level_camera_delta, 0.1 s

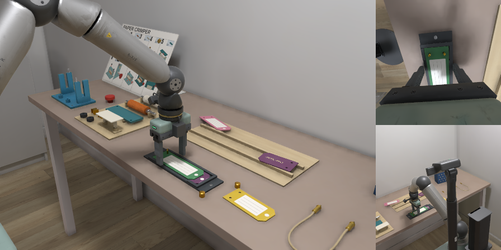R -48 488 852, -1 100 0, 74 1 68, 73. Base. Camera 1315, 0 42 91, 100 0 0

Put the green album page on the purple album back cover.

R500482500 B500500500
